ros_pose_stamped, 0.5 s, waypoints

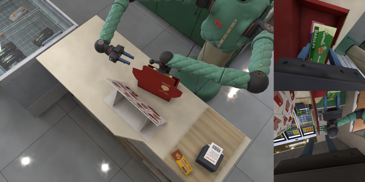R 854 -251 263, -26 97 0, -96 -26 -9, 40. L 718 -83 112, 0 0 -100, -97 -26 0, 57. Base. Camera 1446 279 1499, -34 -26 -90, -69 72 5
right_pose: {position: {x: 0.8542, y: -0.2507, z: 0.2632}, orientation: {x: -0.579, y: 0.405, z: 0.542, w: 0.454}}
right_gripper: {position: 0.0397}
left_pose: {position: {x: 0.7183, y: -0.0825, z: 0.1116}, orientation: {x: -0.794, y: 0.608, z: -0.001, w: 0.002}}
left_gripper: {position: 0.0571}
base: {forward: 0.0000, left: 0.0000, turn_left: 0.000}

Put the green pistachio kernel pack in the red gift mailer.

right_pose: {position: {x: 0.8549, y: -0.2507, z: 0.2627}, orientation: {x: -0.580, y: 0.405, z: 0.542, w: 0.455}}
left_pose: {position: {x: 0.7318, y: -0.0779, z: 0.0452}, orientation: {x: -0.794, y: 0.608, z: 0.000, w: 0.003}}
left_gripper: {position: 0.0474}
base: {forward: -0.0002, left: 0.0000, turn_left: 0.000}
